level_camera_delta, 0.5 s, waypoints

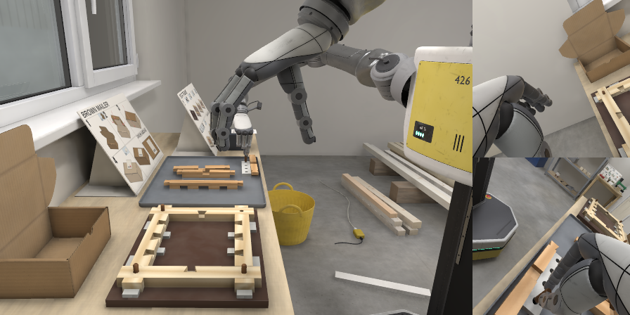R 40 390 1280, 0 100 0, 13 0 -99, 0, tips 17 40 134, 17 61 135, 7 48 70, -11 45 61. L 41 118 463, 0 100 0, 98 0 22, 104, tips 9 10 133, 25 -112 135, 6 -113 135, -11 -113 131. Base. Camera 448, 0 31 95, 100 -1 0

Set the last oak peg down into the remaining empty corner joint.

R497447426t501514495i502487495m500501498r500502499 L501500500 B500500500
